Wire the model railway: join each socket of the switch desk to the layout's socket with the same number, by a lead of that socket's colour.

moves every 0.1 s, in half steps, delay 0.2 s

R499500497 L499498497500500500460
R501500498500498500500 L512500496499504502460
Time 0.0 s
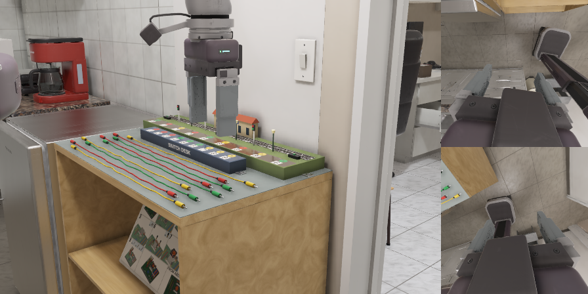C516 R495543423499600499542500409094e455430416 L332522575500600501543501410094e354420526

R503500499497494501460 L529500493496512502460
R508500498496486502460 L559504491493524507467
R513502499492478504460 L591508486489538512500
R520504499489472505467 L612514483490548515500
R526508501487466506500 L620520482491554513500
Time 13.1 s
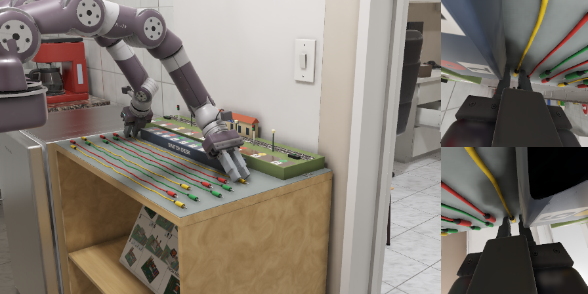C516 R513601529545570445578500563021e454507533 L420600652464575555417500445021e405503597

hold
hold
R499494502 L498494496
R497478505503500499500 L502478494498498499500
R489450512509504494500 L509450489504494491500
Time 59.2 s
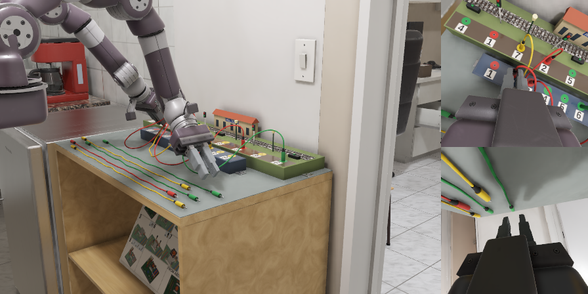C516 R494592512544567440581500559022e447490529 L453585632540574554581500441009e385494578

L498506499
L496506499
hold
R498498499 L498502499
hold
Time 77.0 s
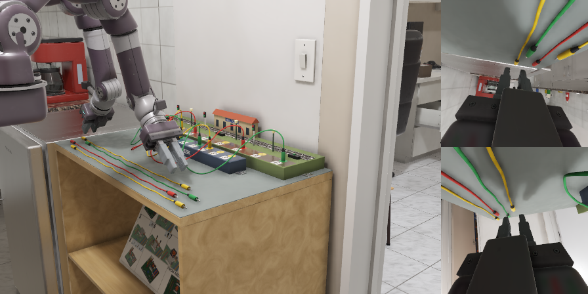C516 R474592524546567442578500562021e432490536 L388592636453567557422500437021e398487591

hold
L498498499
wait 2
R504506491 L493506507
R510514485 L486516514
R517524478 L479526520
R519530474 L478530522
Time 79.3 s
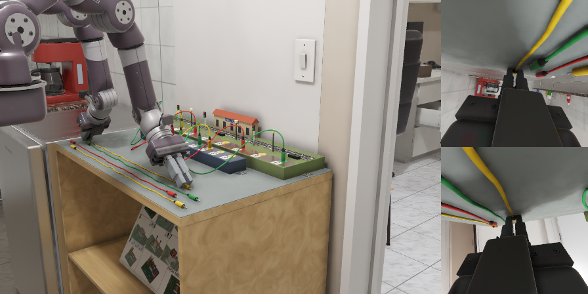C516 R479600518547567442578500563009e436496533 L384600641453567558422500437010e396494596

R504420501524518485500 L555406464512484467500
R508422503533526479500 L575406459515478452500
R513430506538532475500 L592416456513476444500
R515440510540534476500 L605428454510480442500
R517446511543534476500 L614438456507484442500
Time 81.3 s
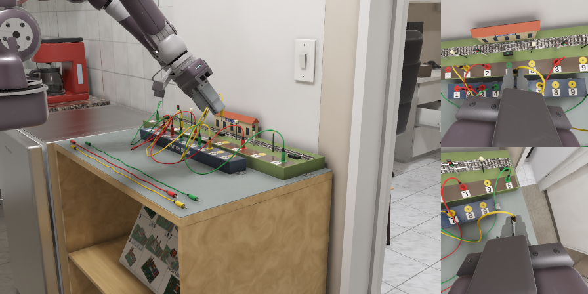C516 R501558538561579499538469413009e426465506 L493570599549578539548513413010e410486567

R517506518537522496500 L526554491495496489500
R510508514524512497500 L513542494
R504506508511506498500e508510503 L504524498e500540500
Le497524501
L497500501500500500500
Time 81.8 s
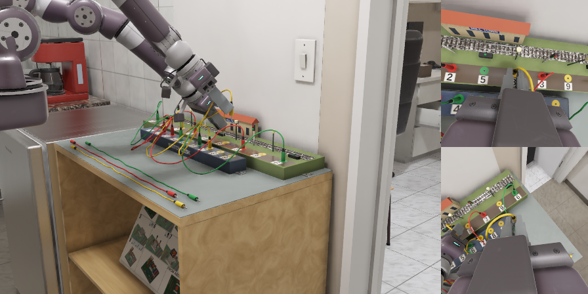C516 R506560543566575511517499402009e426472504 L503583596556574537555500417010e412502566

hold
R497498501
hold
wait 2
R496496502 L496496502
hold
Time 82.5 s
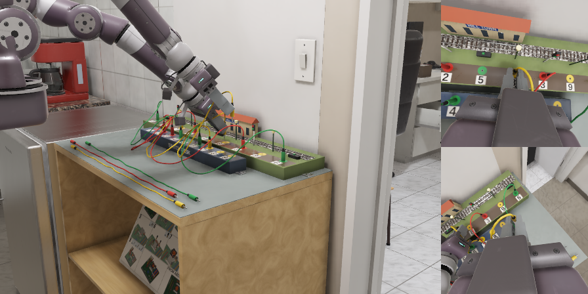C516 R506560543566575511517499401009e426471505 L503583596556574537555500417010e412503566

R494498501
hold
R497498501
hold
L498502499
L501506496
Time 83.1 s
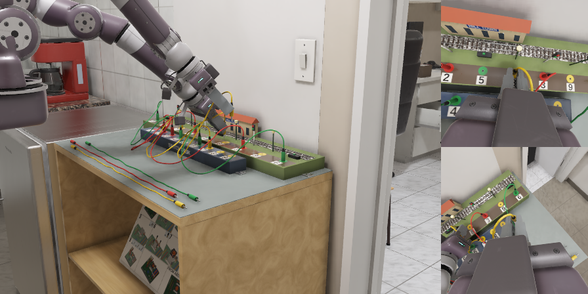C516 R506560543566575511517499401009e426471505 L503583597556574537555500417010e412503567

L502508497
L502510497
L499510497
L497508498
L497506501
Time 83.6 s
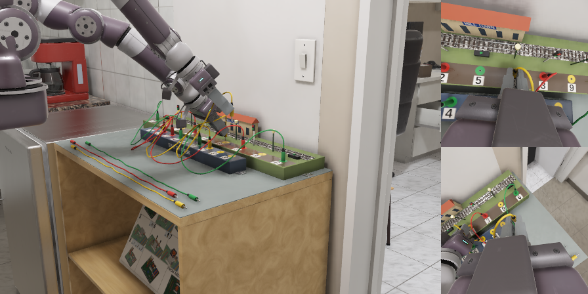C516 R506560543566575511517499401009e426471505 L504586596556574537555500417010e413506566

L497506501
hold
L496502499
hold
hold
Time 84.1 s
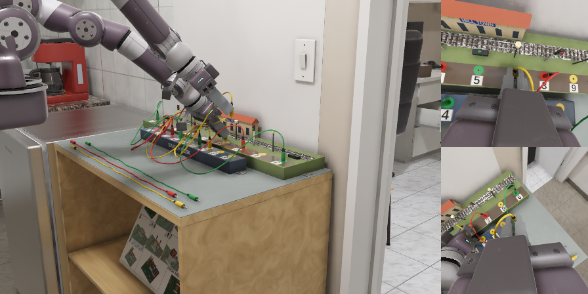C516 R506560543566574511517499401009e426471505 L504587596556574537555500417010e413508566

L496510499
L494516501499500502500
L493522500498500503500
L493522500
L491526499498500503500
L490528501497500505500
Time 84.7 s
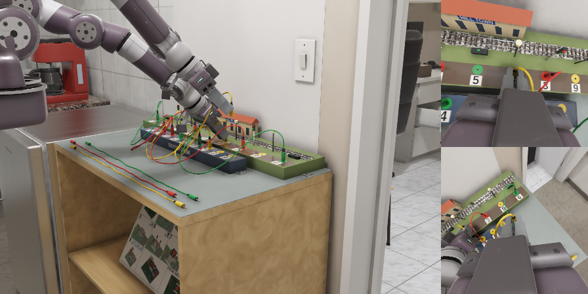C516 R505560543566574511517499401009e426471505 L504589596556574537555500417010e413510566

L491526499
hold
hold
hold
L491514499498500503500
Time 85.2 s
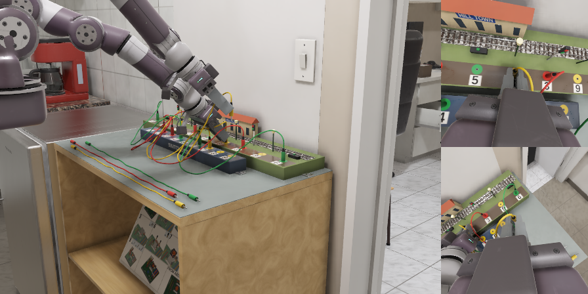C516 R505560543566574511517499401009e426471505 L504590596556574537555500417010e413511566

L494508498499500502500
L494502498
L497498498499500502511
hold
hold
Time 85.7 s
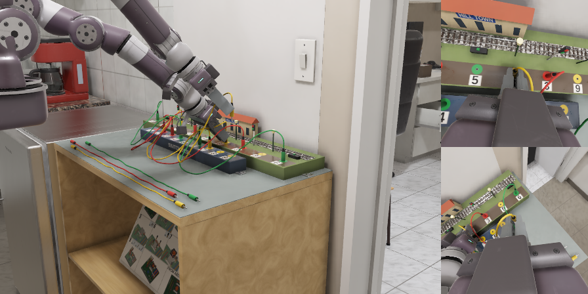C516 R506560543566575511517499401009e426471505 L504590596556574537555500417020e413510566

L496496499
L496494499
L487484498
L474468495502502501500
L452446492506504506500
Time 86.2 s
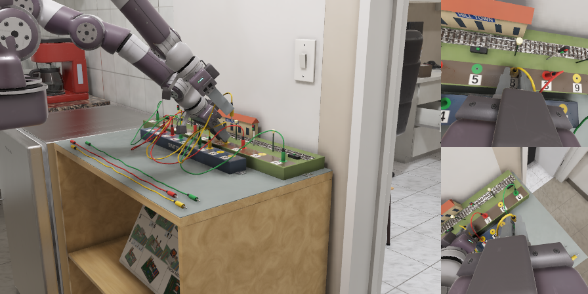C516 R506560543566575511517499401009e426471505 L503589596556575537555499417021e412508566

L426434492510508514500
L406432497516518527500
R496496502 L393442506523526542500
R495498511501498498500 L383454513529532553500
R491498525501494498500 L376464521531534559500
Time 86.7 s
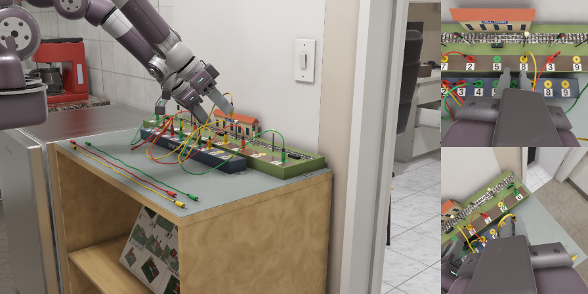C516 R505560543566574511517499401009e426471505 L484574595547579539543518411021e403485565

R483500547500488500500e506498521 L371472525528534562500e486456503
R480506566500482500500 L366480528524534564500
R476520580500480500500 L363490529522532565500
R473534580500480500500 L364498532519530565500
R477548567502484501500 L367506534513528567500
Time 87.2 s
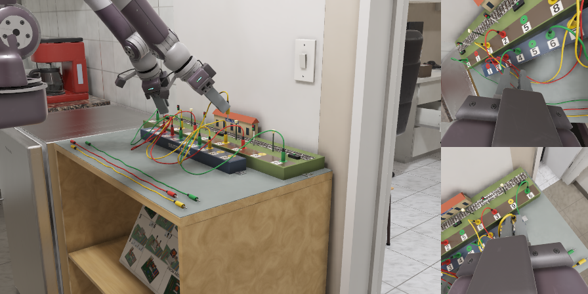C516 R502562557564574518528499404009e427473511 L451568601516585550495551414021e395468565

R484560549503490499500 L369512535510526569500
R490566529 L377520533505526568500
R492564516 L382526532502526569500
R496554507 L391534533498524568500
R496544502 L401540533493524568500
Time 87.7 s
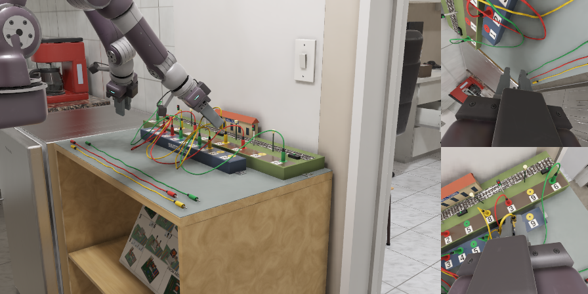C516 R499578568563574523535500406009e428487517 L419572610480580557446539426021e395467569

R498530499e507522507 L418548529491522561500
R498516499 L432552527491520549500
R498508499 L447554522493514532500
L460552517496508517500
L473540511
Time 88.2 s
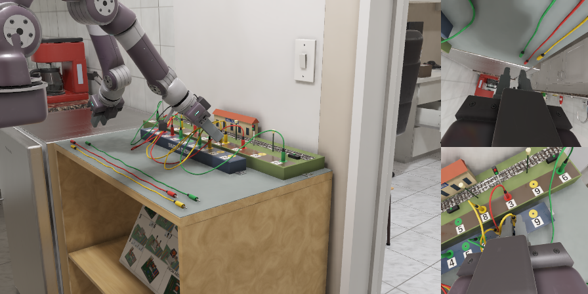C516 R499585569563574523535500406009e429493519 L399585618455568558423502437021e401482576

L484528506
L492514502
Le512504503
hold
hold
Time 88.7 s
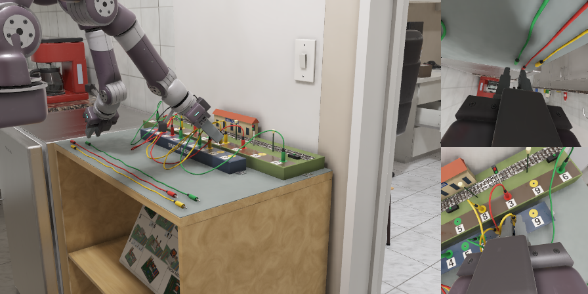C516 R498585569563574523535500406009e429493519 L395592620454567558422500438021e402488579

hold
hold
hold
R499498497 L501498498
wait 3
R496502499
R493506500
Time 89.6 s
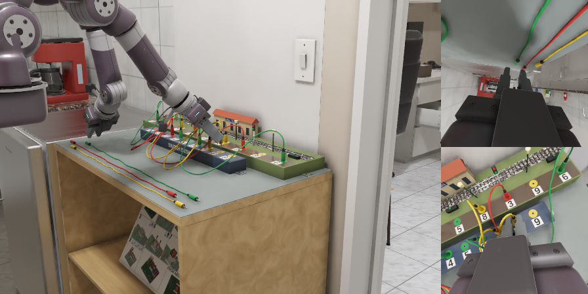C516 R499585569563574523535500406009e429493519 L396592620454567558422500438021e403487579

R494510501
R497508501
R498508499
R498508499
R498508499
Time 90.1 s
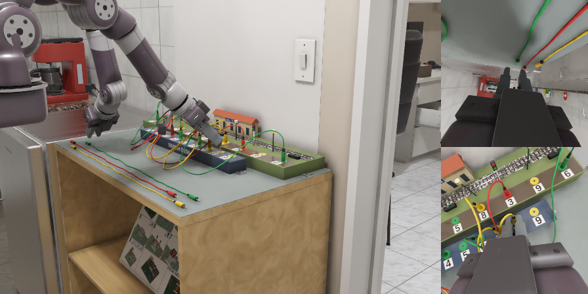C516 R498588569563574523535500406009e429496519 L396592620454567558422500438021e403487579

R498504499
R497502498
hold
hold
R497508498499498502500
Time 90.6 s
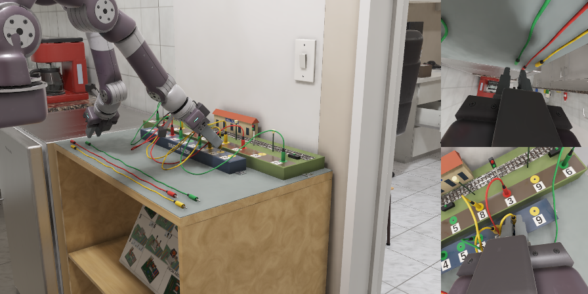C516 R498589569563574524535500406009e429497519 L396592620454567558422500438021e403487579

R497516498
R496522495499500504500
R496522495
R494526494
R494528494497500505500 L500500500
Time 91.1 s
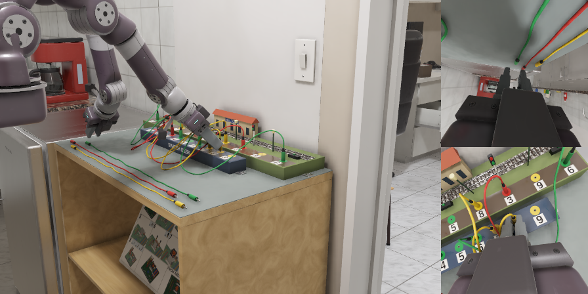C516 R498591569563574524535500406009e429499519 L396592620454567558422500438021e403488579

hold
hold
hold
R494512494498500503500
R496508495499500502500e504496505 Le498500499
R495502497
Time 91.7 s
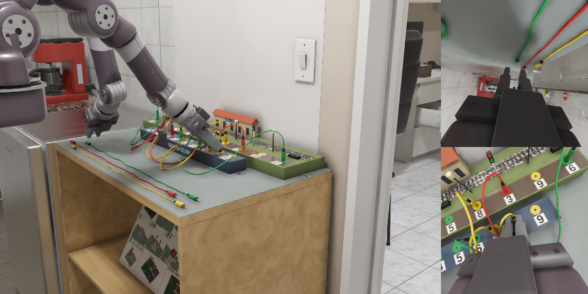C516 R498592569563574524535500406009e429500519 L396592620454567558422500438021e403488579

R497498498499500502512
R497496498
hold
hold
R497496498
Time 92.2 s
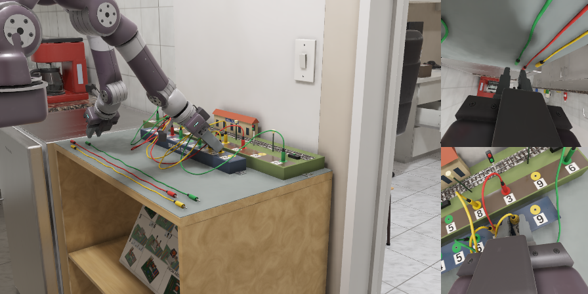C516 R498592569563574524535500406021e430499520 L396592620454567558422500438021e403488579

R492484494
R483468489499498502500
R471444476491494499500
R461432462483488496500
R459434449469480492500
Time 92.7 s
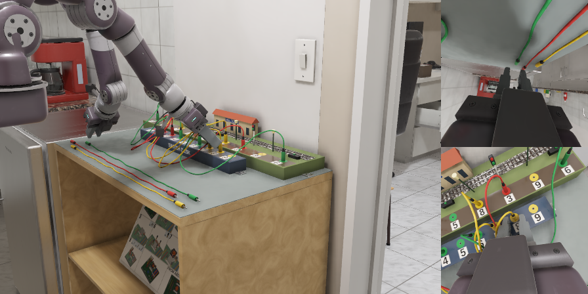C516 R495586567562575523537498407021e427492517 L396592620454567558422500438021e403488579

R466446443456472490500
R471458442446466491500
R477468441441464492500
R477474437440464493500
R478480435440466496500
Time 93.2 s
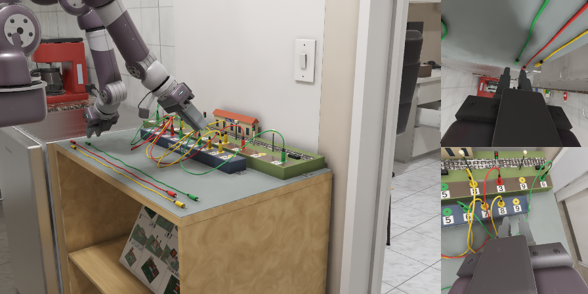C516 R486572553564576511558462428021e422474513 L396592620454567558422500438021e403488579

R478484435440468501500
R479490433438468502500
R482498433436468506500
R485504432437470508500
R487508436438472514500
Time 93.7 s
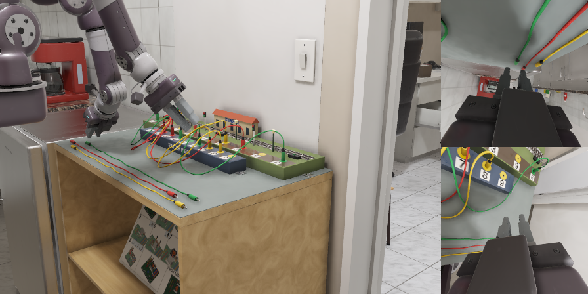C516 R481569536563577489574436478021e422465515 L396592620454567558422500438021e403488579

R488512439438474517500
R491518441438474521500
R493524445440474525500
R494530448442476529500
R496534452445478533500
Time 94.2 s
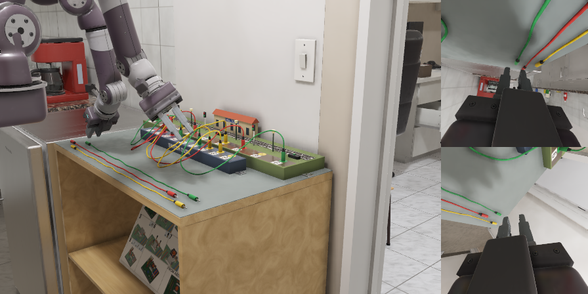C516 R479573521556574463583453530021e429467522 L396592620454567558422500438021e403488579

R500542457449480533500
R502548461455480532500
R503554463467486524500
R504556469481492514500
R503544478493496507500
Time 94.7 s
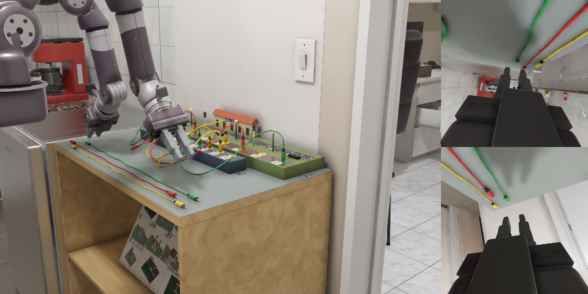C516 R479585510544567441582496557021e439480529 L396592620454567558422500438021e403488579

R502530487
R499514494
hold
hold
Re519496522
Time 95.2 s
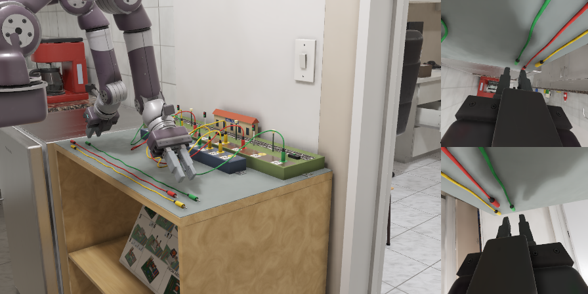C516 R480592507543567439581500558021e441487529 L396592620454567558422500438021e403488579

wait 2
R504506493 L491506506
R510516485 L487514513
R514524478 L481524521
R516528477 L477530523
R512528479 L482528517
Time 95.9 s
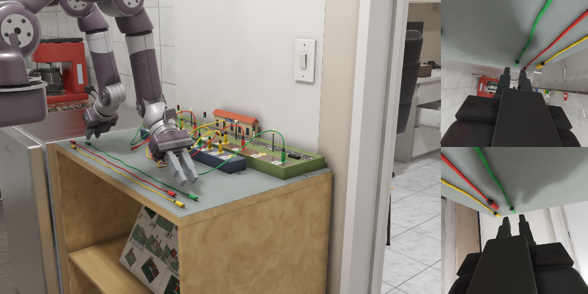C516 R482595504543567439581500558021e444490528 L394595623454567558422500438021e402490581

R506522487 L489522509
R502514494 L495514504
R498508499 L497508501
hold
hold
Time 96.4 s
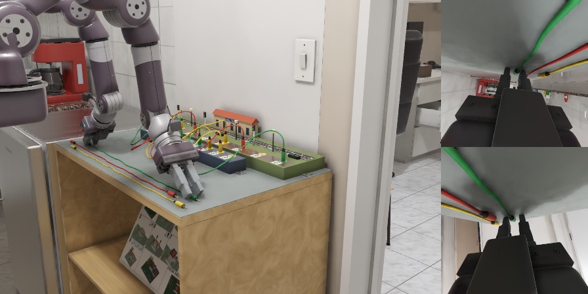C516 R484601501543567439581500558021e446495526 L391600626454567558422500438021e402495584

hold
R497502501500498500479 L500504500500500500479
hold
hold
hold
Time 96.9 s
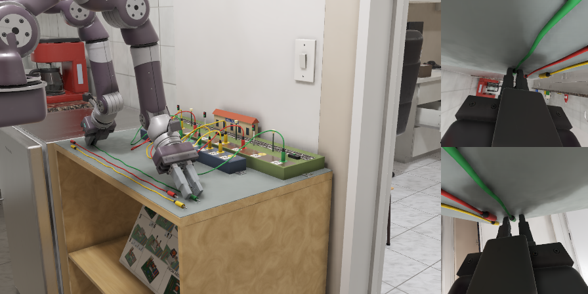C516 R484601501544566439581500559010e446495526 L391600626454566559422501438010e402496584

R500494500503502499500 L498494496
R499478502 L503480492498500499500
R496452507509504494500 L517450489501496491500
R489428509516508487500 L530422484506490480500
R486416514525516476500 L547408481509484465500
R484418521535522468500 L564408480512476450500
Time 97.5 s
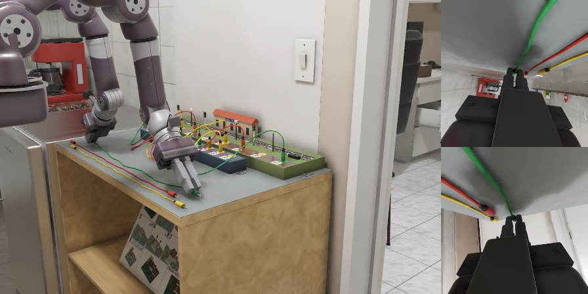C516 R483595503544568442582495557009e443486525 L394594624456568558423504436010e400486581

R483426529544524467500 L580414481513472441500
R482432538551522467500 L595424484510470437500
R479438546554522469500 L606434484506470437500
R477442552559522472500 L618444485503470435500
R476448558562520476500 L624454487499470437500
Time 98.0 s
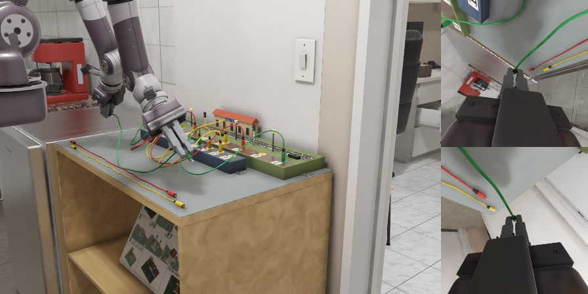C516 R479575510555573459583454531009e429466517 L414572619479579558451543424010e393466574

R475454563564518480500 L630464488495470435500
R475460567562518486500e454470467 L632474489493468435500
R475466570563520492500e469470482 L633484488488468435500
R474472572563522496500e479474488 L632496489484468437500
R473476573564522502500e479482488 L628508492482466437500e515524503
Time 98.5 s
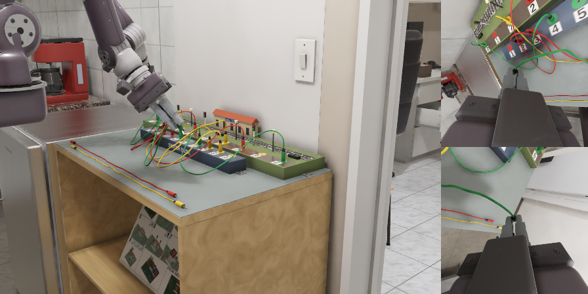C516 R473563526564576490574435485009e416457508 L447562616510584553504553415010e395466571

R474480572563524506500 L618520492479466438500
R475484567561526509500e487494494 L609530491478466440500
R474488564559526513500 L592540492477470444500
R475492563558530517500e498498506 L575548495479474452500e511592505
R478498558554530519500e501502513 L555556496483482465500e503556502
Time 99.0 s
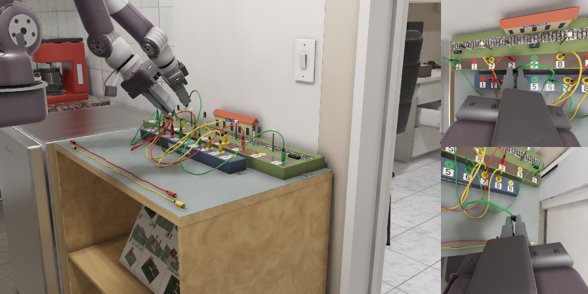C516 R467559544563576517566459438009e411454506 L479566613539580546553522418010e403481573

R480504552547528519500e503508517 L540562498490490479500
R484506542533522515500 L526558498497496491500
R488508528521512509500 L511544498
R493506514509506504500 L501524498
L497510498
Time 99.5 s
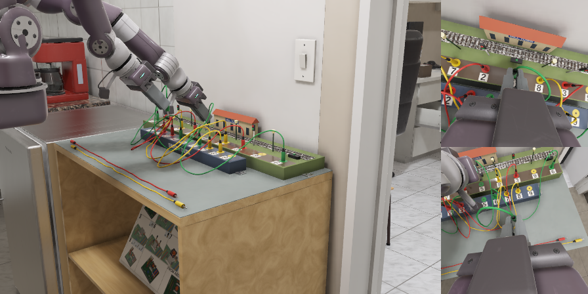C516 R463559557558575532551497414009e411456509 L491581613551575543565500424010e407498573

R496498502502500501500
R497498501
hold
hold
L497504498
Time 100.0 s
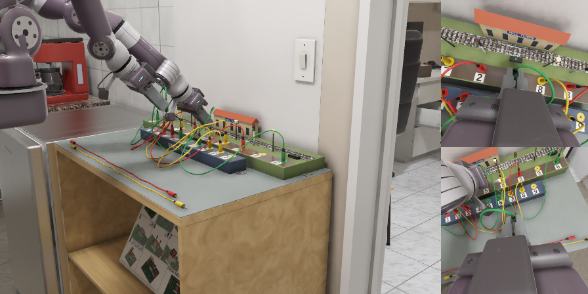C516 R462560559558575533550500413009e411457509 L491583613551574543564500424010e408499574

L497508498
L497510498
L498508499
L498508499
L498508499
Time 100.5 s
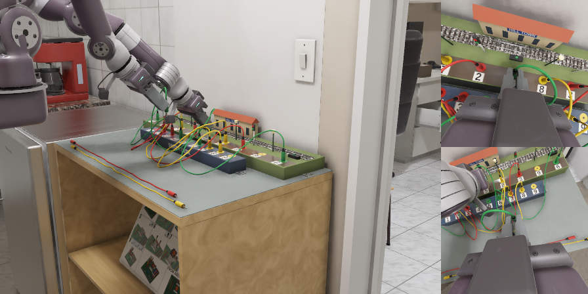C516 R462560558558575533550500413009e411457509 L491585613551574543564500424010e408501573

L497508498
L498506499
hold
hold
hold
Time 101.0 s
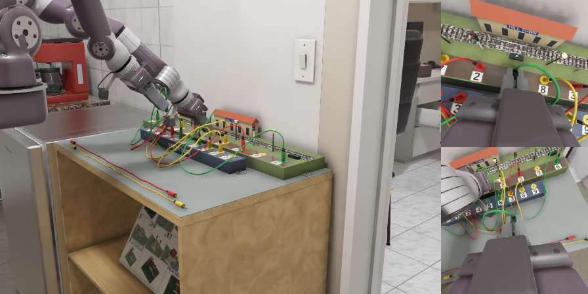C516 R462560558558575533550500413009e411457509 L491587612551574544565500424010e408503573

L497510498
L496518499497500501500
L494524498
L494524498498500503500
L492528497497500505500
L491530496
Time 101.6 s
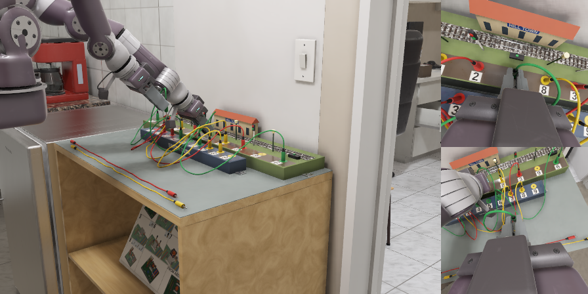C516 R462560558558574533550500413009e411457509 L491588613552574543565500424010e408505573

hold
hold
hold
hold
hold
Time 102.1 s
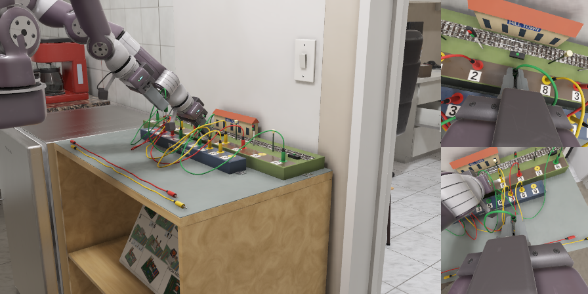C516 R462560558558574533550500413009e411457509 L491590612551574543565500424010e408506574

L494514498498500503500
L496508499499500502500
L496504499
L498498499499500502511
hold
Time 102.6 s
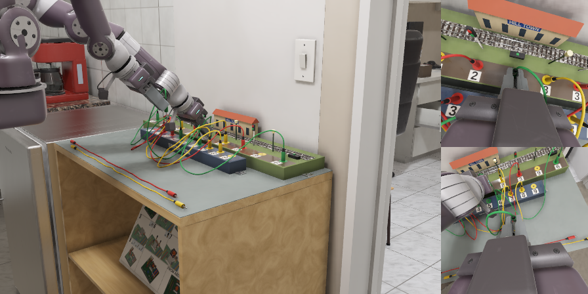C516 R462560558558575533550500413009e411457509 L491590612551574543565500424010e408506573

L497494498
L487482494
L475466491
L454446486504504505500
L432436483508510513500
